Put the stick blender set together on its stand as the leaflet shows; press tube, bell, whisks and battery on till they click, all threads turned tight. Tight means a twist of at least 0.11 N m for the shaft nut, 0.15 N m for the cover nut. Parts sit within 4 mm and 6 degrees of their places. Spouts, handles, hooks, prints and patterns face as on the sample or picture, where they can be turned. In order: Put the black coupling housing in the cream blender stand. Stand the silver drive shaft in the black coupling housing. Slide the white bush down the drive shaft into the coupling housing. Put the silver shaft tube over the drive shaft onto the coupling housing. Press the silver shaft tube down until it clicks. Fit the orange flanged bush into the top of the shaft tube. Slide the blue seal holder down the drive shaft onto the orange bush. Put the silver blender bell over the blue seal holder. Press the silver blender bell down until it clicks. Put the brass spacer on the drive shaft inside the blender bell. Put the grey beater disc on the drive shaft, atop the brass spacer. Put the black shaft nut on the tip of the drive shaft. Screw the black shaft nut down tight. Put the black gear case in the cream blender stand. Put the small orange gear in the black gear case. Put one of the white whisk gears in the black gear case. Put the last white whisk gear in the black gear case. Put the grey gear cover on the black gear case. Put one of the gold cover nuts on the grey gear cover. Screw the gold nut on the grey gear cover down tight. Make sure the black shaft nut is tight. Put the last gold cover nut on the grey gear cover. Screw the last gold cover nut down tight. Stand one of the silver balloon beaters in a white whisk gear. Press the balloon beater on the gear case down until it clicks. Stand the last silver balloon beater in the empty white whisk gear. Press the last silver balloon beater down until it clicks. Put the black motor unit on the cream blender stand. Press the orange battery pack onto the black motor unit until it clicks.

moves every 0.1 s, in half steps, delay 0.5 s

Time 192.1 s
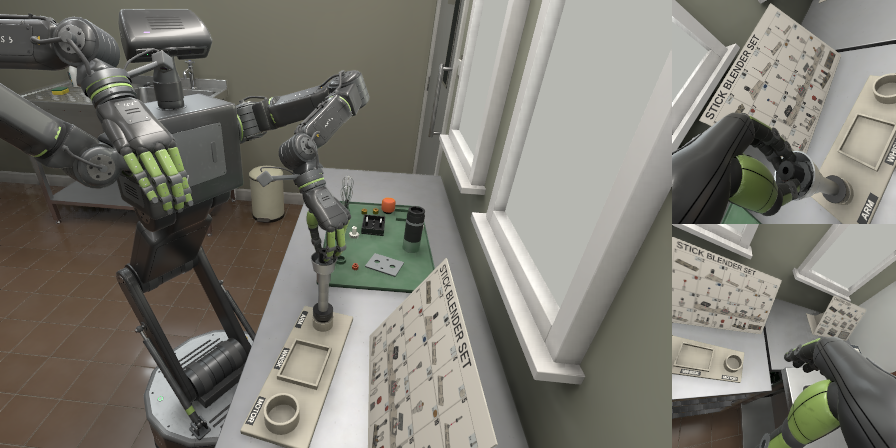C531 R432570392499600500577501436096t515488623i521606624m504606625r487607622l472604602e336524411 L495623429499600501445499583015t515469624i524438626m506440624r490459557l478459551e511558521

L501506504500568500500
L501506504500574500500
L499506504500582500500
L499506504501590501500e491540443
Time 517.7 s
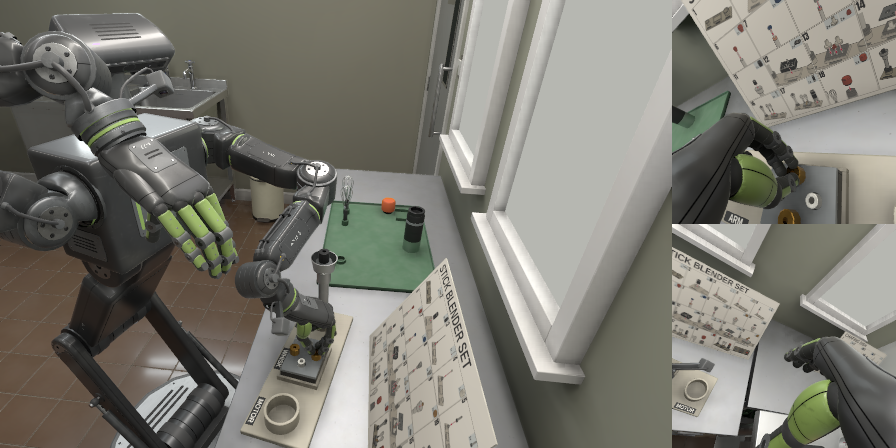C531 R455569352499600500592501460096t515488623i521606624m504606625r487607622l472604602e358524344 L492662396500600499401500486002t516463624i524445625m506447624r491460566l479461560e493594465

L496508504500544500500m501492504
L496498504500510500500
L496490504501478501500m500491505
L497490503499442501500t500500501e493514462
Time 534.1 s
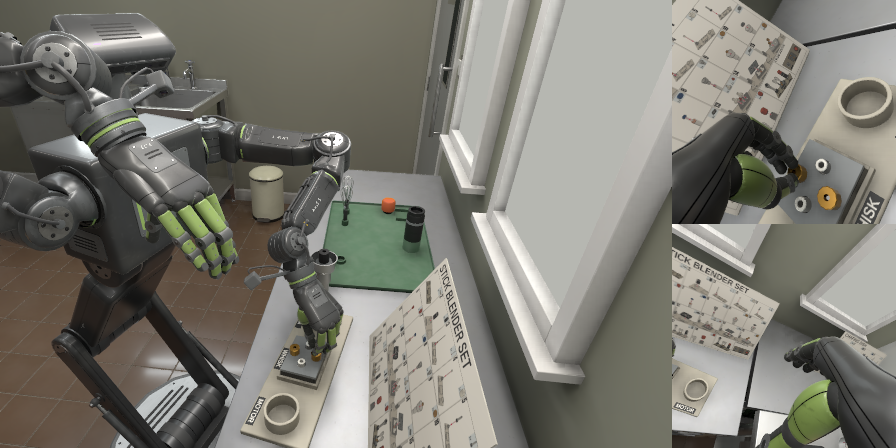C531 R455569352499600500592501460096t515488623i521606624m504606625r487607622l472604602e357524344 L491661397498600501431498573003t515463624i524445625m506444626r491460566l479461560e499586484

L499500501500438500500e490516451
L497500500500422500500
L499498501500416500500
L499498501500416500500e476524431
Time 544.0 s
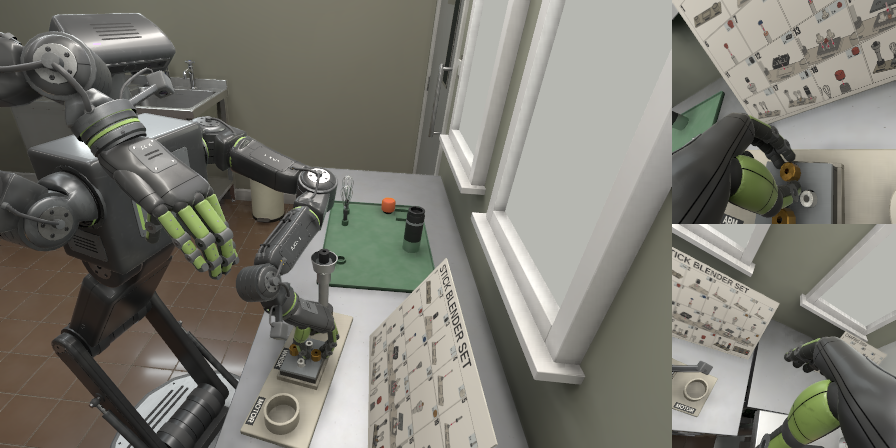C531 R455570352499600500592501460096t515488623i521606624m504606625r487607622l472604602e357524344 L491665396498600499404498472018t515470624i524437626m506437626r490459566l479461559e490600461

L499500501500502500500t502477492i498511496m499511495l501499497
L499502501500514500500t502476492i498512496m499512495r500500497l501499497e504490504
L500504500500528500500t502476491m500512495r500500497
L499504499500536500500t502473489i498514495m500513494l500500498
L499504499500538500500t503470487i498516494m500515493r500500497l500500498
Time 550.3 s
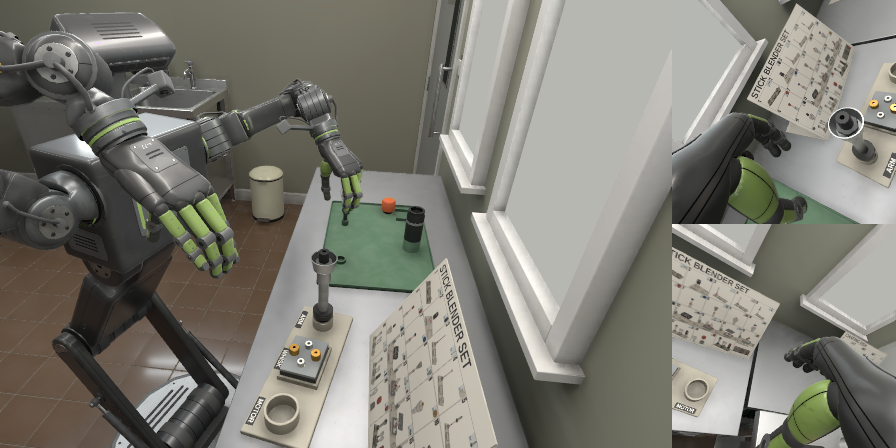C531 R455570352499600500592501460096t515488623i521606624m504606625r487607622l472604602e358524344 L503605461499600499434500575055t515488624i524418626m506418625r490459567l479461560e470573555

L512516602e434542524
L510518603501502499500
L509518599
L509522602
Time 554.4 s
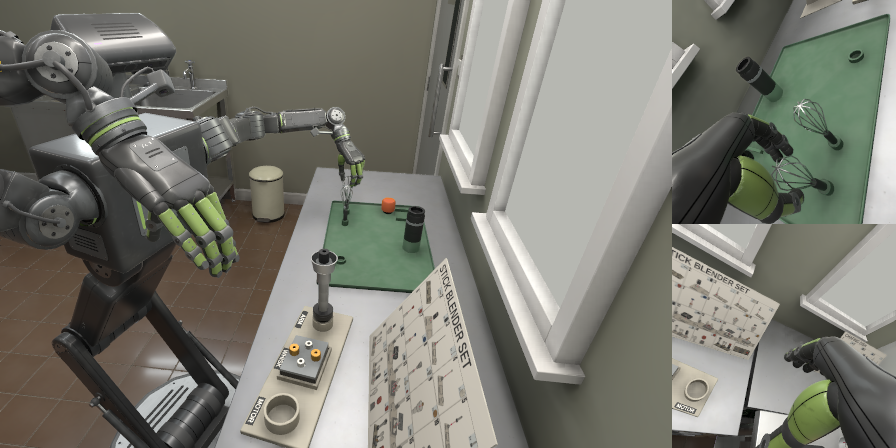C531 R455569353499600500592501460096t515488623i521606624m504606625r487607622l472604602e358524344 L515645572499600499437500578034t515478624i524429626m506429626r490459567l479461560e432597571

Li500505499m500504499r500500497
Li500506499m500505499r500500497l501499497
Lr500500497
hold
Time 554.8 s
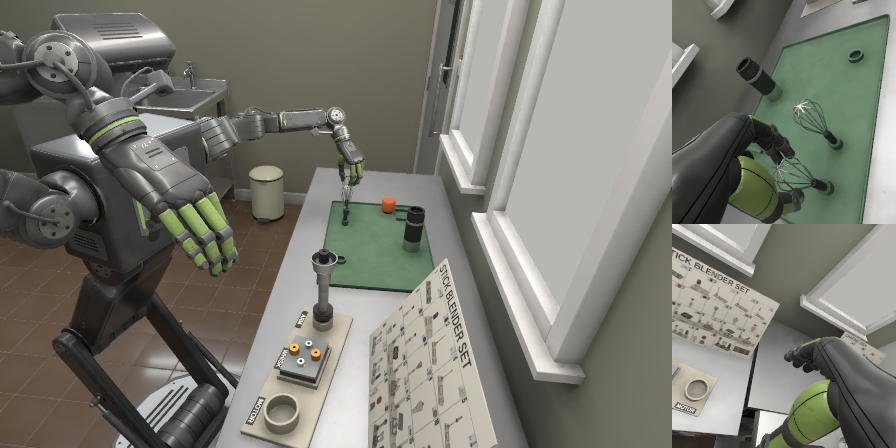C531 R455569353499600500592501460096t515488623i521606624m504606625r487607622l472604602e358524344 L515645572499600499437500578033t515478624i524431625m506430625r490459565l479461559e432597571

Lr500500497l500500498
hold
L499496496
L500496494r499499498l500499498
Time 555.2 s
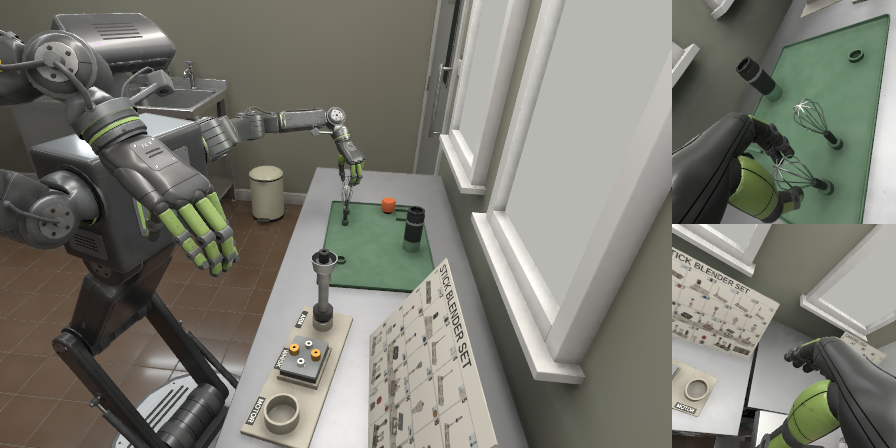C531 R455569353499600500592501460096t515488623i521606624m504606625r487607622l472604602e358524344 L515645572499600499437500578032t515478624i524431625m507430625r490460561l479460555e432597571

hold
hold
Lr500499499l500499499
hold
L500494497
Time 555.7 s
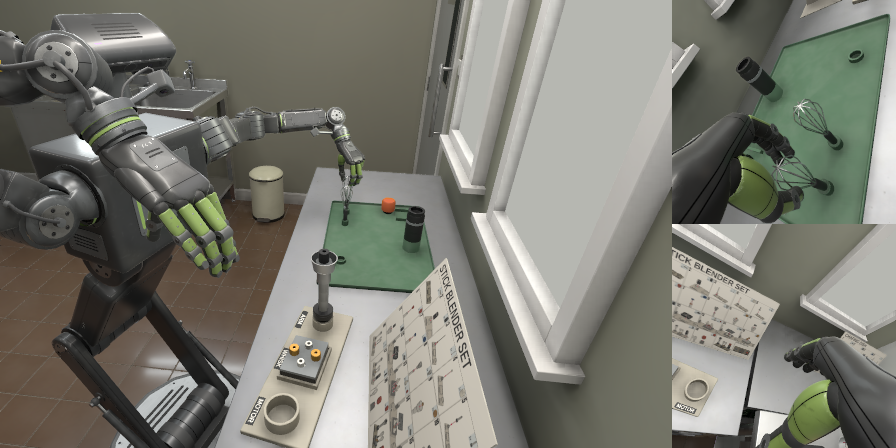C531 R455569353499600500592501460096t515488623i521606624m504606625r487607622l472604602e358524344 L515644572499600499437500578032t515478624i524431625m507430625r491460558l479460553e432597571

L500486497r500498499
L499480499
L499478499
L499474496
L497468494500502500500e501504499
L486460486500508500500
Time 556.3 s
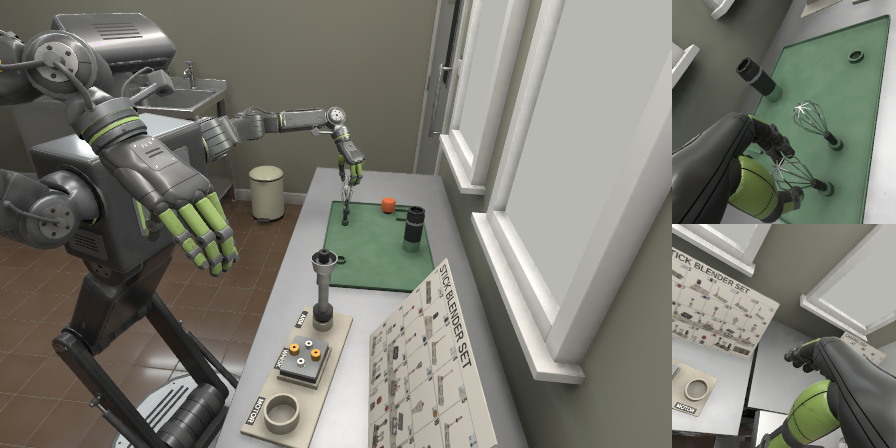C531 R455569353499600500592501460096t515488623i521606624m504606625r487607622l472604602e358524344 L515644572499600499437500578032t515478624i524431625m507430625r490458556l478458551e432597571

L463456463500516500500
L442456442500524500500
L430460434500528500500
L428466428500528500500e459518499
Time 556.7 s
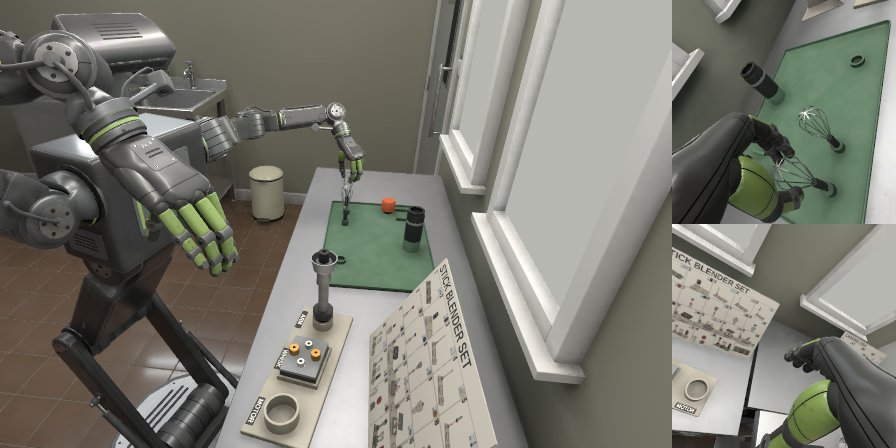C531 R455569353499600500592501460096t515488623i521606624m504606625r487607622l472604602e358524344 L515639571499600500437500578032t515478624i524431625m507430625r490457556l478458551e432597571

L429472424499528501500e462522496
L432474421499530501500
L435476418499530501500
L437478415499530501500
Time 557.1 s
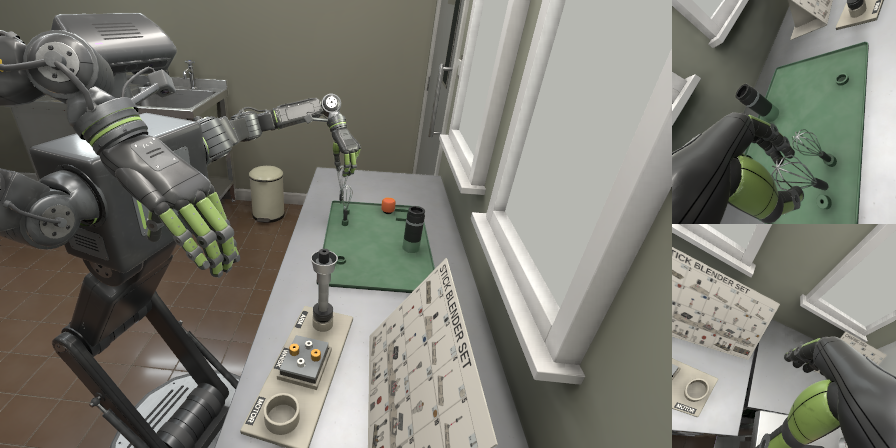C531 R455569353499600500592501460096t515488623i521606624m504606625r487607622l472604602e358524344 L506630563500600500449500586032t515478624i524431625m507430625r490457556l478458551e424599572

L440478413499530501500e489508497
L445478408499530501500e499508499
L450478405499528501500e508502500
L456480403499528501500e520494503
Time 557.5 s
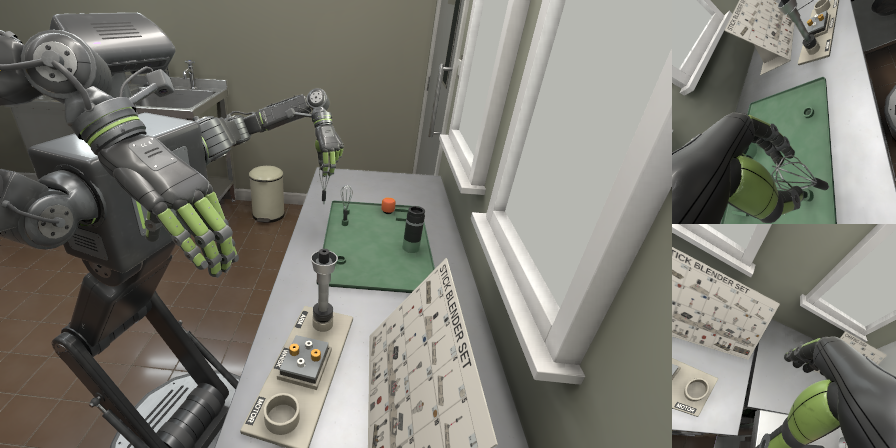C531 R455569353499600500592501460096t515488623i521606624m504606625r487607622l472604602e358524344 L490624547500600501468499595032t515478624i524431625m507430625r490457556l478458551e416602571

L461482400499530501500e535488504
L467484400497530503500
L473484397497530503500
L480486395499528501500
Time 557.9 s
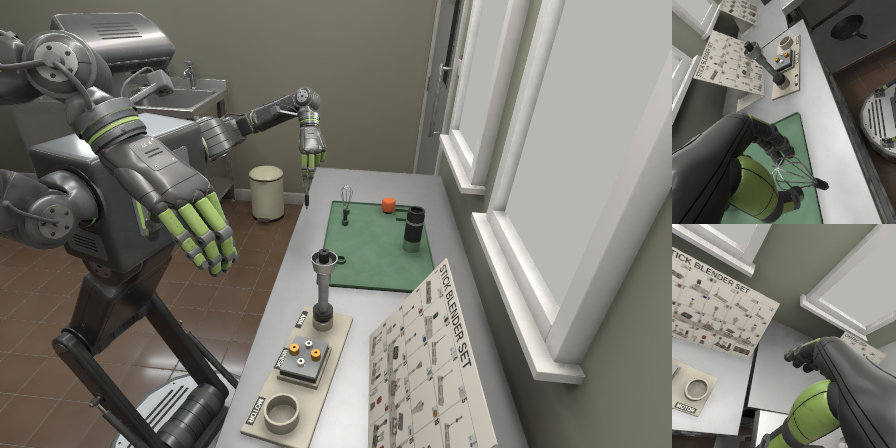C531 R455569353499600500592501460096t515488623i521606624m504606625r487607622l472604602e358524344 L477620528500600501490499599032t515478624i524431625m507430625r490457556l478458551e415604571

L485486393497528500500
L491486393497528500500
L498488391499528501500t500491498i499505499
L504490391499528501500
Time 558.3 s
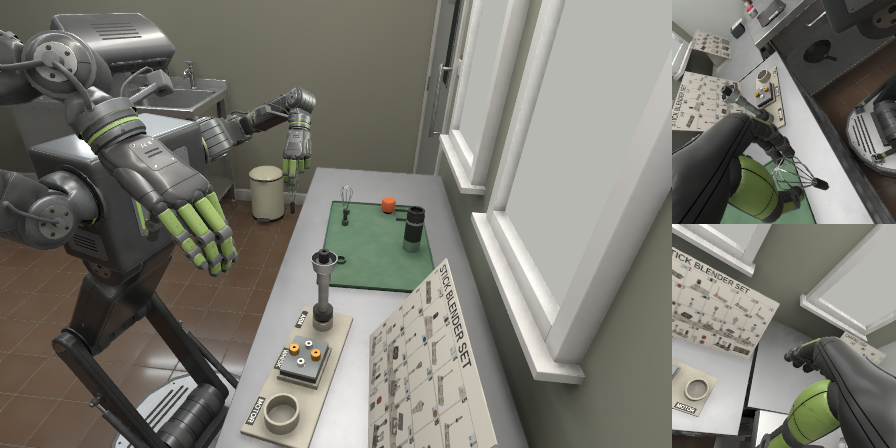C531 R455569352499600500592501460096t515488623i521606624m504606625r487607622l472604602e358524344 L469617507499600501512499599032t515478624i524431625m507430625r490457556l478458551e426599572

L508492392497528500500
L514494392497526500500e613436420
L517496392499526501500e604434406
L521498394497526500500
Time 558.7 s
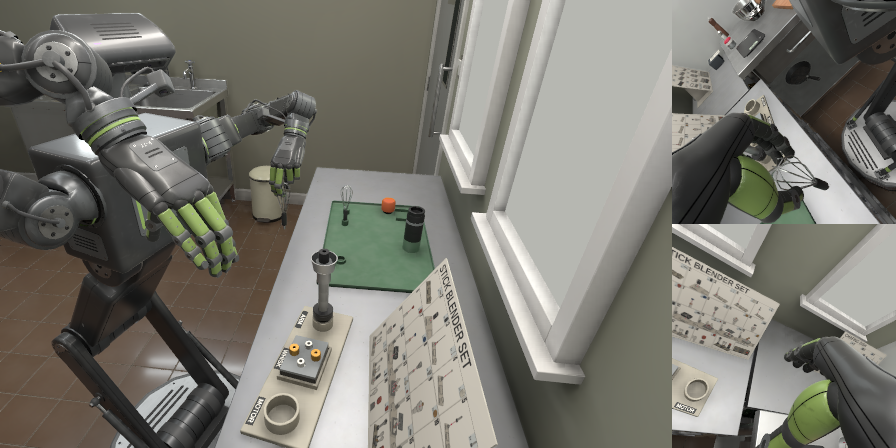C531 R455569352499600500592501460096t515488623i521606624m504606625r487607622l472604602e358524344 L466614485499600501533499594032t515478624i524431625m507430625r490457556l478458551e449586568

L525500395497524500500
L528504395497524500500
L531506398499524499500
L532510399499524499500e551492381
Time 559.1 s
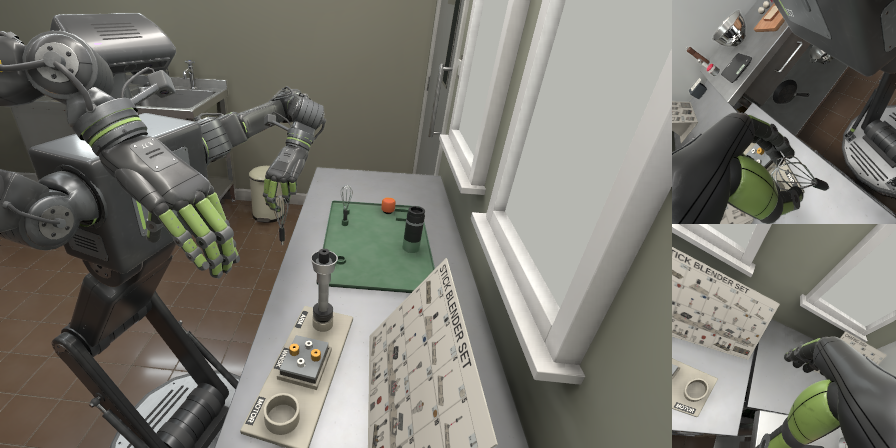C531 R455569352499600500592501460096t515488623i521606624m504606625r487607622l472604602e358524344 L468613462498600501552500586032t515478624i524431625m507430625r490457556l478458551e474571550

L535514402499524499500e541502382
L535522405499522499500e531512387
L534532409499522501500e522520390
L531542421500522500500
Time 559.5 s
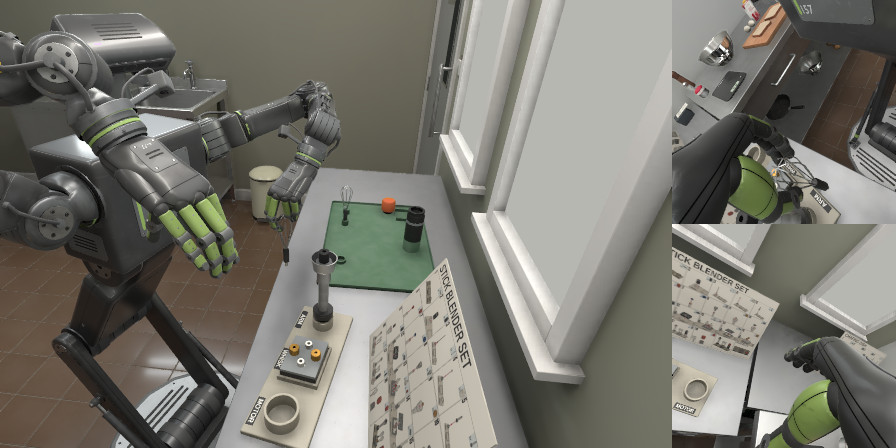C531 R455570352499600500592501460096t515488623i521606624m504606625r487607622l472604602e358524344 L474614439497600501567501574032t515478624i524431625m507430625r490457556l478458551e490566526

L525554435499520499500
L518556453499516499500
L511544475499510499500
L504528490499506499500
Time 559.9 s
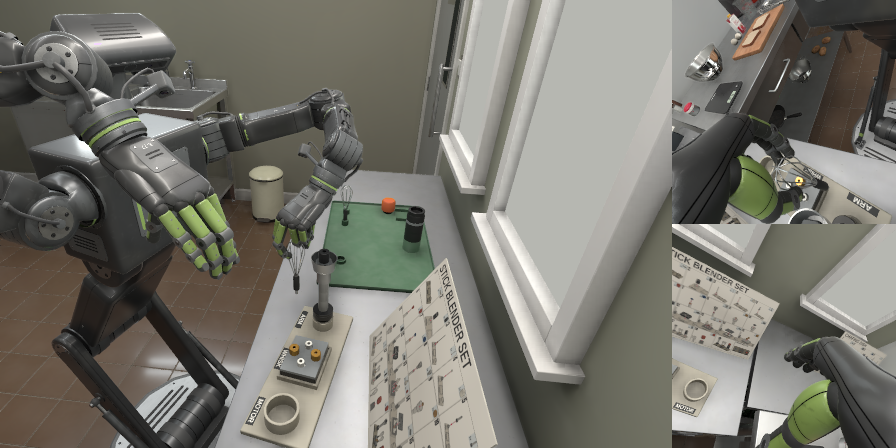C531 R455570352499600500592501460096t515488623i521606624m504606625r487607622l472604602e357524344 L482618418497600501579501561032t515478624i524431625m507430625r490457556l478458551e498568501

hold
hold
hold
hold
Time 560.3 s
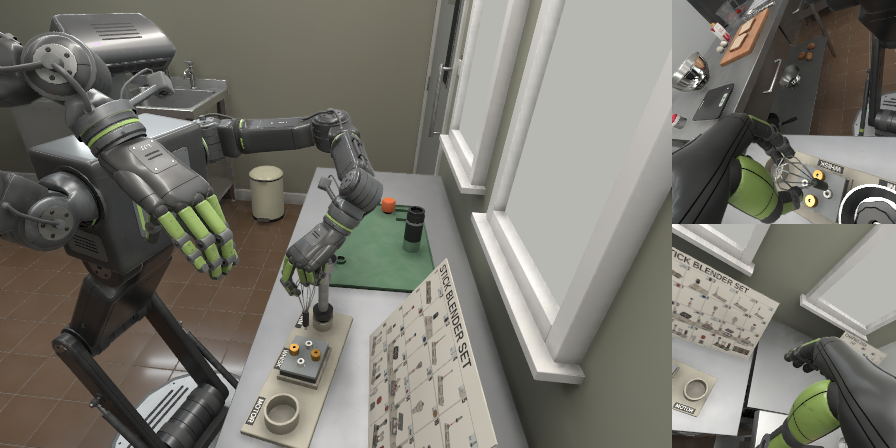C531 R455570352499600500592501460096t515488623i521606624m504606625r487607622l472604602e357524344 L487630404497600501587502550032t515478624i524431625m507430625r490457556l478458551e499576485

hold
hold
L497498506
L499498507
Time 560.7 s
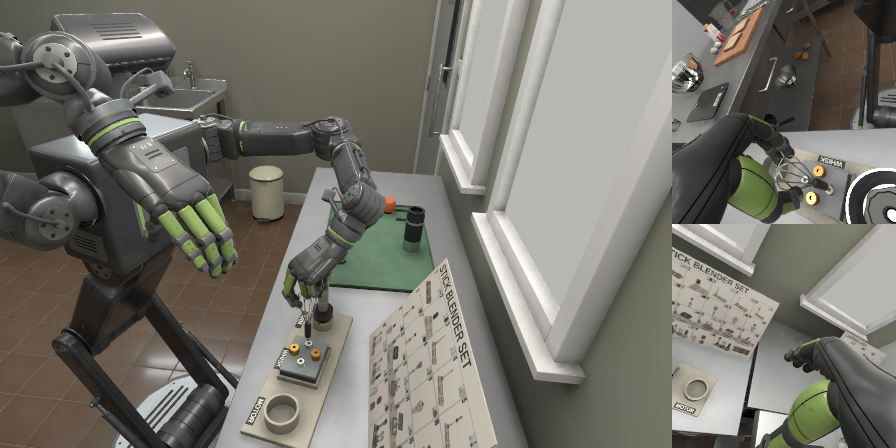C531 R455570352499600500592501460096t515488623i521606624m504606625r487607622l472604602e357524344 L487632403497600501588502548032t515478624i524431625m507430625r490457556l478458551e499577485

hold
hold
hold
L500498503496500499500
hold
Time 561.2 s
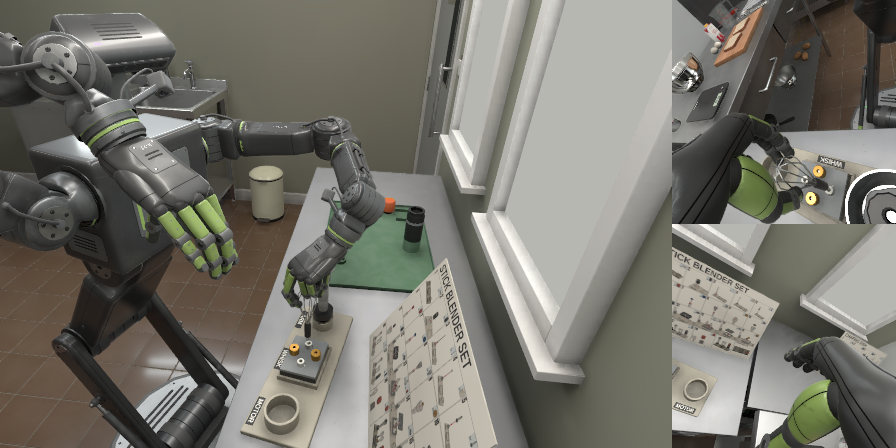C531 R455570352499600500592501460096t515488623i521606624m504606625r487607622l472604602e357524344 L487633404497600501588502548032t515478624i524431625m507430625r490457556l478458551e499577485

L500496506496500499500
hold
hold
hold
L497504500
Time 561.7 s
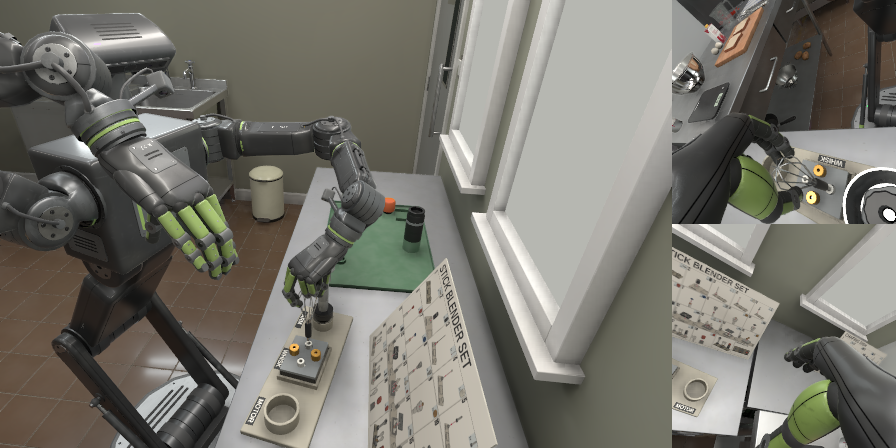C531 R455570352499600500592501460096t515488623i521606624m504606625r487607622l472604602e357524344 L487633404498600499588502548032t515478624i524431625m507430625r490457556l478458551e499577486

L497510500
L499510501
L499508501e500500494
L497508503e500498494
L499508504
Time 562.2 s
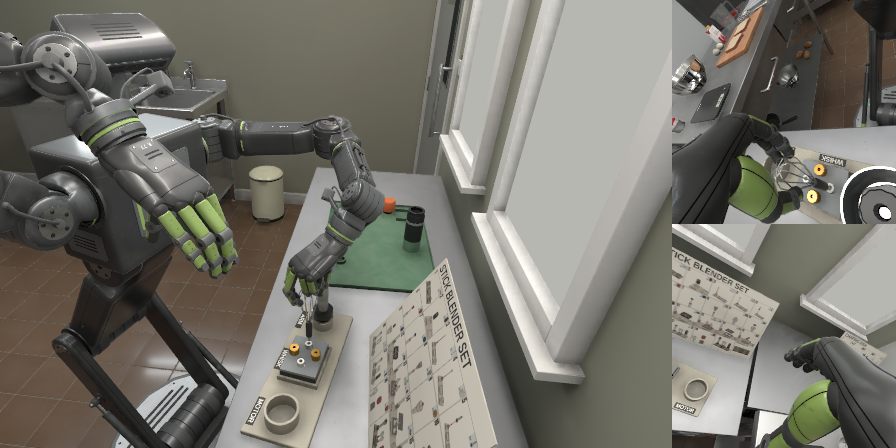C531 R455570352499600500592501460096t515488623i521606624m504606625r487607622l472604602e357524344 L487632404498600498588502548032t515478624i524431625m507430625r490457556l478458551e499578487

hold
hold
hold
L499506501t502488498i499507499m500506498r500500501
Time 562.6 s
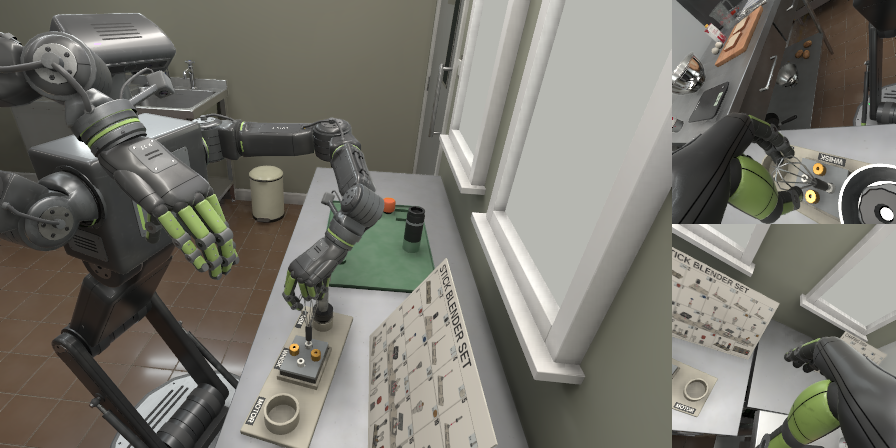C531 R455570352499600500592501460096t515488623i521606624m504606625r487607622l472604602e357524344 L487635404498600498588503548032t515478624i524431625m507430625r490457556l478458551e499578486

L499510501t502480495i498511497m499510496r500501501l500500501
L499514501t503475493i498513496m499512495
L500516503m499512496
L500516503t503475493r499499499
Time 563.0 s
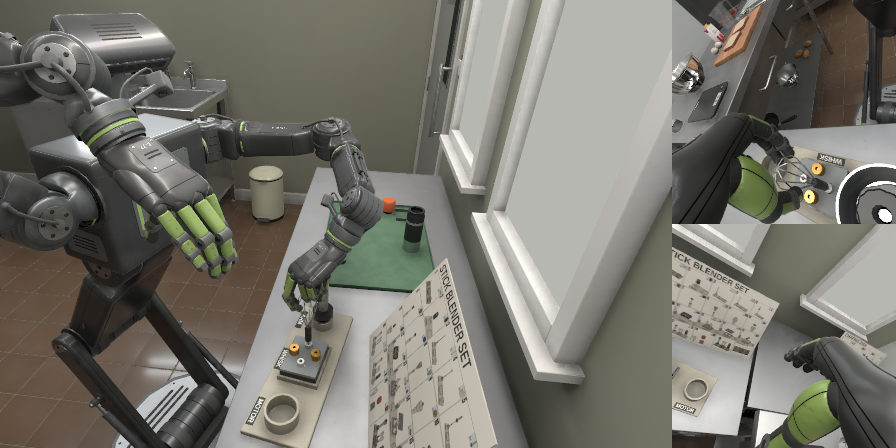C531 R455570352499600500592501460096t515488623i521606624m504606625r487607622l472604602e357524344 L487636404498600498588503548032t515478624i524431625m507430625r490457556l478458551e499578486

L499514501i498513497l500500499
hold
hold
hold
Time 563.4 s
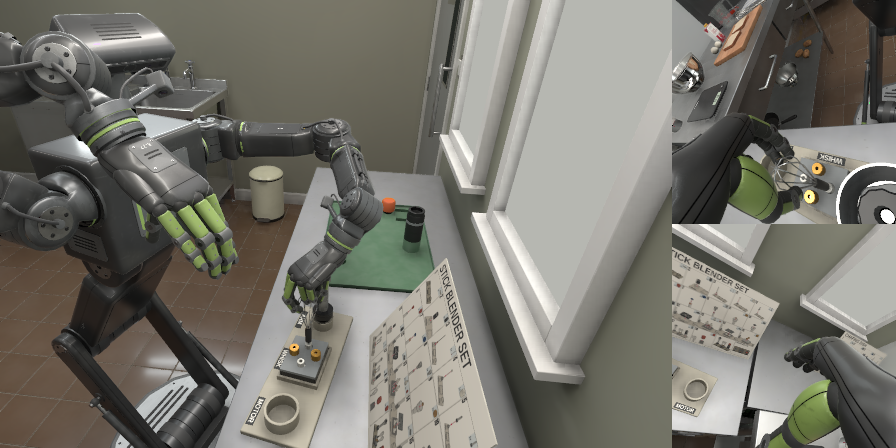C531 R455570352499600500592501460096t515488623i521606624m504606625r487607622l472604602e357524344 L487637404498600498588502548031t515477624i524432625m506431624r490458557l478458551e499579486

Lt501488497i499507498m500506498
Lt500501500i500501500m500501500
Lt500502500i500498500m500498500
Lt500503500i500495500m500495500
Lt500508500i500489500m500489500r500501502l500501501
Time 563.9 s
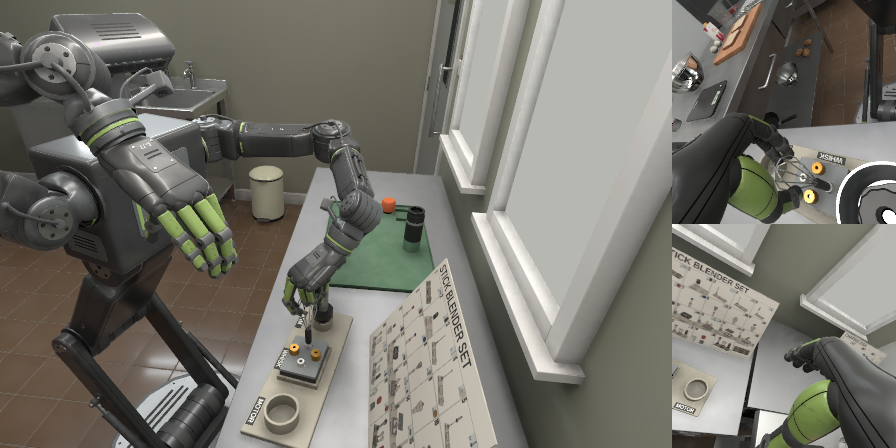C531 R455570352499600500592501460096t515488623i521606624m504606625r487607622l472604602e358524344 L487637403499600498588502548031t515477624i523431625m506431625r489457556l478458551e499579486

Lt501508500i500490500r501504504l500501503
Lt501505500i500494500r500501504l501502506
Lt500501501r500502504l501501504
L500490503r500500506
L500476503l500500502
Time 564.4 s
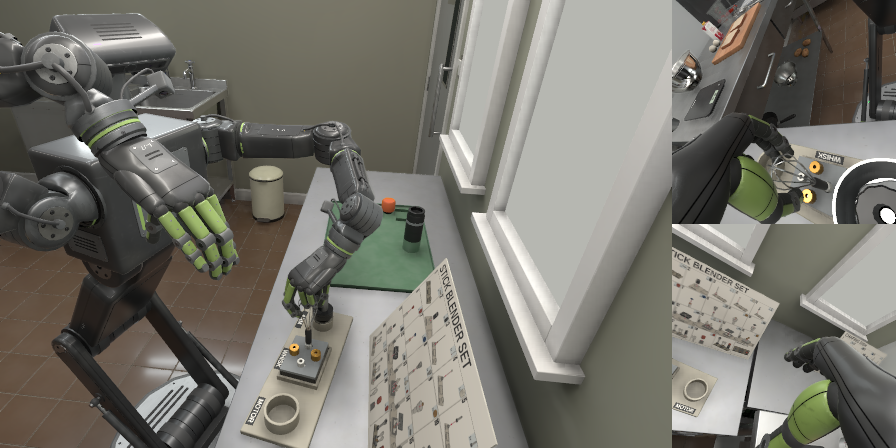C531 R455570352499600500592501460096t515488623i521606624m504606625r487607622l472604602e357524344 L487639403498600498588502548038t514480624i523428625m506428625r489457556l478458551e499580486

L500464503503500500500m501500500
L499458504r500500502
L499460504503500500500l501500502
L501466504e497476497
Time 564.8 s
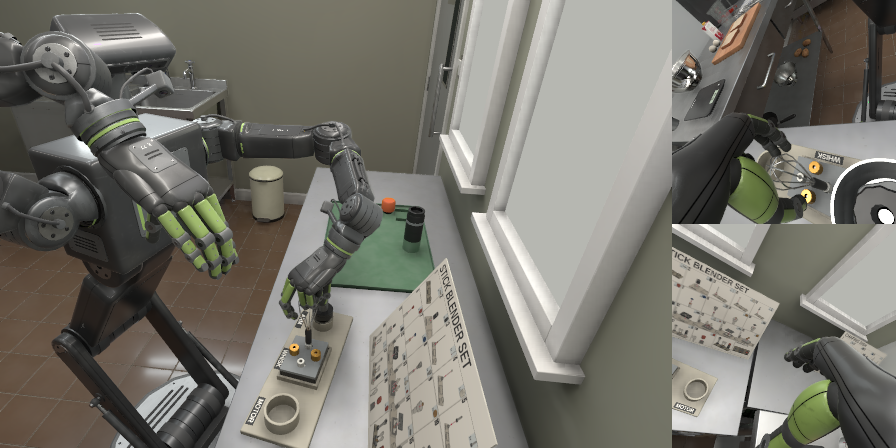C531 R455570352499600500592501460096t515488623i521606624m504606625r487607622l472604602e357524344 L487639403498600498588502548052t515487624i523420625m506420625r490459561l478460556e499580486

L500476503
Ll500501501
L500496503
Lt500494500i500506500m500505501
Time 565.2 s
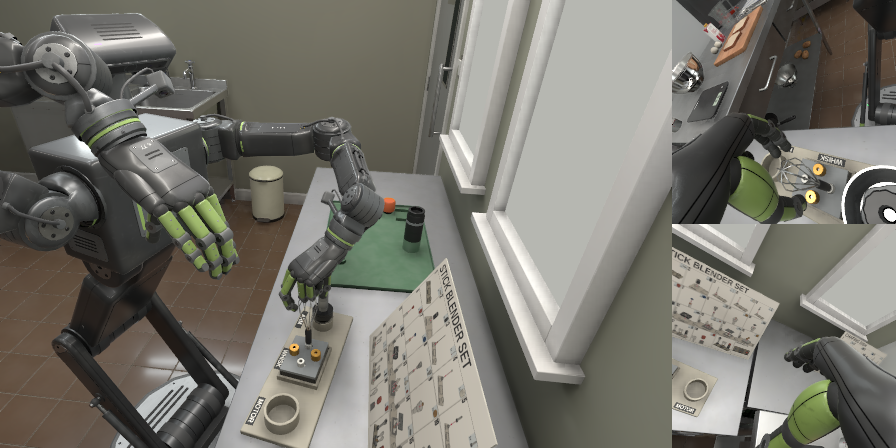C531 R455570352499600500592501460096t515488623i521606624m504606625r487607622l472604602e357524344 L487632404498600499588502548052t515486625i523420625m507420625r490460566l478460557e499576486

Lt500488500i500512500m500511501
Lt500488500i500512500m500512500
L497498503t500488500i500512500m500513500
Lt500489500i500512500m500513500
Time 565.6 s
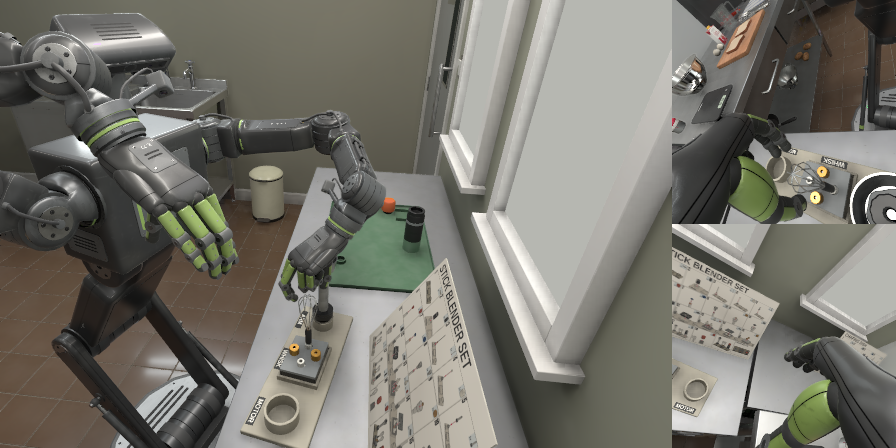C531 R455570352499600500592501460096t515488623i521606624m504606625r487607622l472604602e357524344 L487628404498600500588501548052t515486625i523420625m507420625r490460566l479461559e498574485

Lt500497499i500502499m500502499
Lt501489496i499506498m499505497r500500498l501499498
Lt500497499i500502500m500502499r500500499l501500500
Lt501489497i499507499m500508499r500500498l500500499
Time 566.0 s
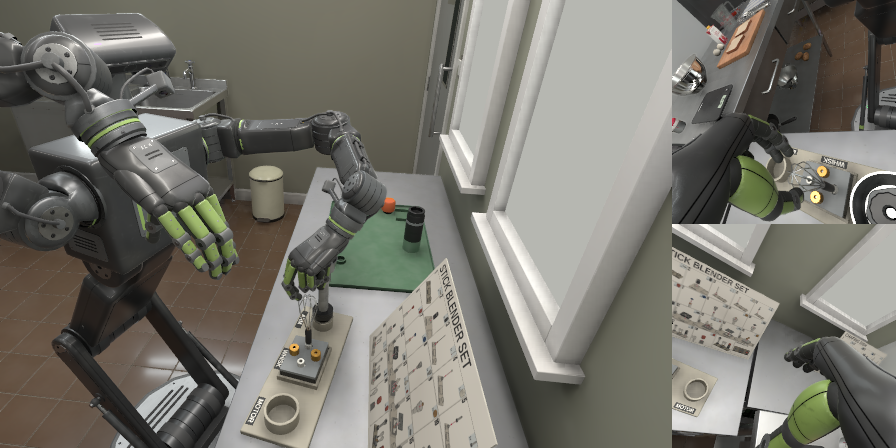C531 R455570352499600500592501460096t515488623i521606624m504606625r487607622l472604602e357524344 L487628404498600500588501548029t515475625i524431625m507431625r490460566l478461560e498574485

Lt502484495i499509498m500510498r500500497l500500498
Lt502480492i498510496m499510496l501500497
Lt499507502i501497501m500498501r500500502l500500501
Lt499508503i501498501m500496502r500500501l500500501
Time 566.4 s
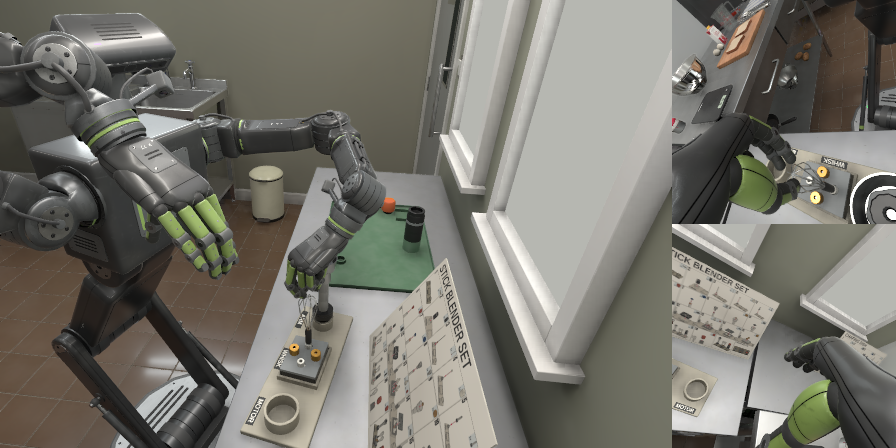C531 R455570352499600500592501460096t515488623i521606624m504606625r487607622l472604602e357524344 L487628404498600500588501548011t515465623i523440624m506439624r490460565l479461559e498574486

Lt499509503i501496501m500496502r500500503l500500503
Lt500500501i500500501m500500501r500499500l501500500
Lt500503502i500499501m500498501r500500502l500500501
Lr500500501
